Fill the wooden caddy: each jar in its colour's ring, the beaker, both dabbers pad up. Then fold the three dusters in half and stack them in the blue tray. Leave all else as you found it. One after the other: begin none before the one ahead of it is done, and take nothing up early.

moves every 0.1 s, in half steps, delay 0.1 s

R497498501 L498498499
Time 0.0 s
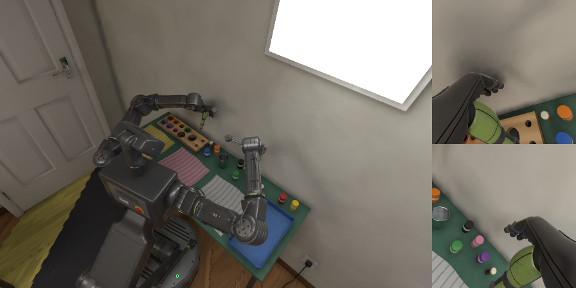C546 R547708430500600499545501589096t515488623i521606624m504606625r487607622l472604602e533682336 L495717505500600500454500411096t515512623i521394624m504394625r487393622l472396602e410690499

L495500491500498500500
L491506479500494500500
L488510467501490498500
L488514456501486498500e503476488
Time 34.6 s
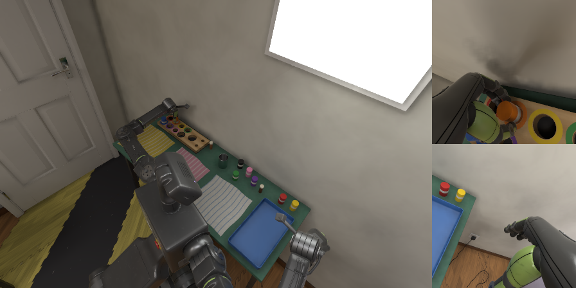C546 R584708332500600500582501557096t515488623i521606624m504606625r487607622l472604602e528682255 L442757554500600500506500400036t514480624i524428626m506430625r490457556l478459551e391722475

Lt501504500i500494499r500501504l500502505
Lr500503504l500501503
Lr500503504l500500502
Lr500501504l501500502
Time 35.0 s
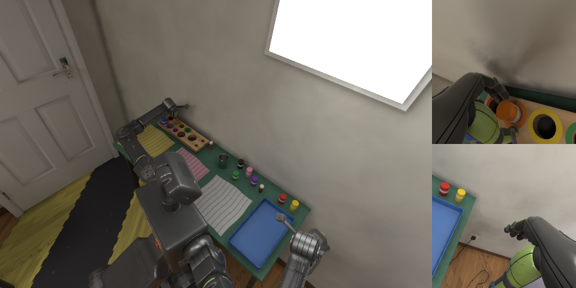C546 R584708332500600500582501557096t515488623i521606624m504606625r487607622l472604602e528682255 L442757554500600500506500400047t515484624i524422625m506422625r490460562l478461556e391722475

Lr500499503
Lr500500502l500500502
Lr500500502l500500502
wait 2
L502484501
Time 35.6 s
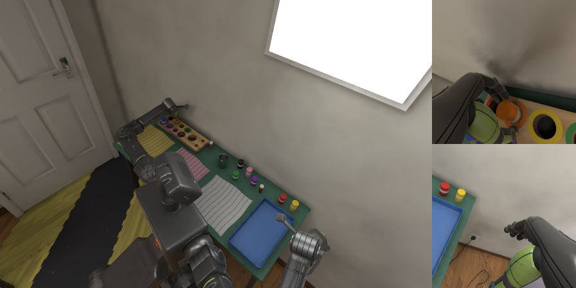C546 R584708332500600500582501557096t515488623i521606624m504606625r487607622l472604602e528682255 L442757554500600500506500400047t515484624i524422625m506422625r490460566l479461559e391722475

L502470501
L503458499
L503452497
L507444494
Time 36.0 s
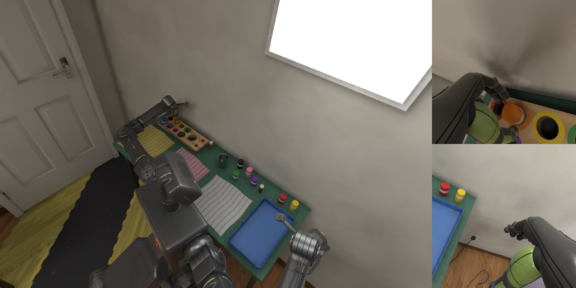C546 R584708332500600500582501557096t515488623i521606624m504606625r487607622l472604602e528682255 L442751554500600500506500400047t515484624i524422625m506422625r490460566l479461559e392721476

L513442486
L532460466499504502500
L550480447499508502500
L560492434500508500500
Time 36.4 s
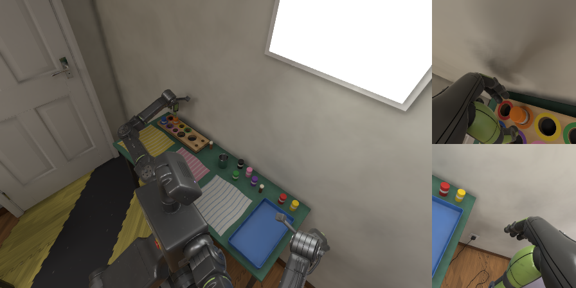C546 R584708332500600500582501557096t515488623i521606624m504606625r487607622l472604602e528682255 L447741549500600500504500400047t515484624i524422625m506422625r490460566l479461559e394719477

L566498426500508500500
L569500425500508500500
L569498425498508499500
L569498425497510501500
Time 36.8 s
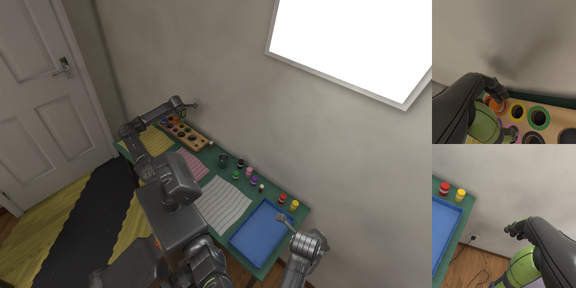C546 R584708332500600500582501557096t515488623i521606624m504606625r487607622l472604602e528682255 L461740533500600501498501400047t515484624i524422625m506422625r490460566l479461559e395718478

L569498425499510502500
L569500425500508500500
L569500425498508499500
Re500500500 L568500427498510499500e540468519
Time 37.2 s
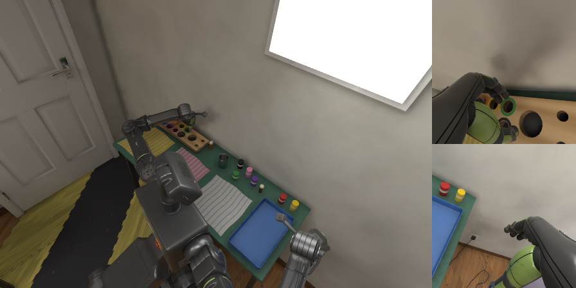C546 R584708332500600500582501557096t515488623i521606624m504606625r487607622l472604602e528682255 L476740516500600501491501400047t515484624i524422625m506422625r490460566l479461559e402714482

L566500426497510501500
L566496426500508500500
L569500425498508499500
L569498425498510499500
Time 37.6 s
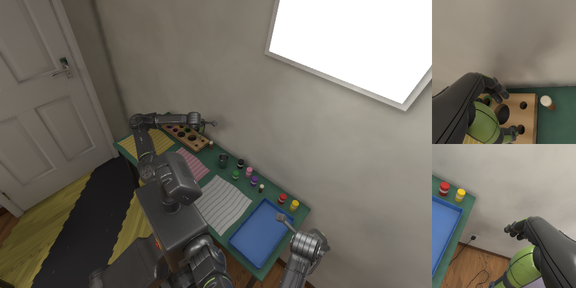C546 R584708332500600500582501557096t515488623i521606624m504606625r487607622l472604602e528682255 L490740499500600501485501401047t515484624i524422625m506422625r490460566l479461559e414706486

L569498425500510500500
L566498426500510500500
L566500426497510501500e584458503
L566500426498508499500e588458496
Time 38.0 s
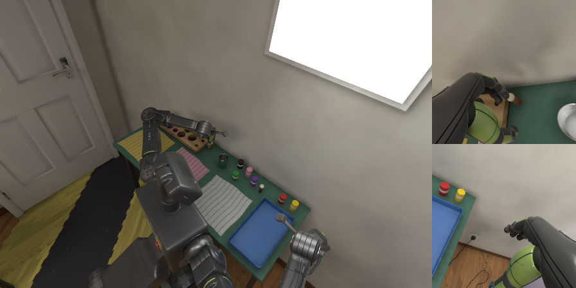C546 R584708332500600500582501557096t515488623i521606624m504606625r487607622l472604602e528682255 L505740483499600501478501403047t515484624i524422625m506422625r490460566l479461559e431697488

L567498424500508500500e593462491
L567500424500510500500e595470486
L565498428498510499500e591474480
L561498432498508499500e584478477
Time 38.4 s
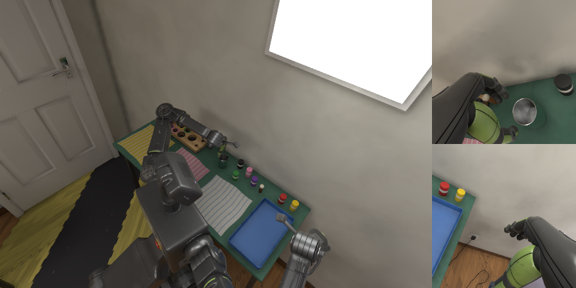C546 R585708332499600500582501557096t515488623i521606624m504606625r487607622l472604602e528682255 L520740466499600501471501404047t515484624i524422625m506422625r490460566l479461559e452690485

L557500437498508499500e579480473
L550500443498508499500e564468466
L543500449500506500500e554466464
L534510460501504498500
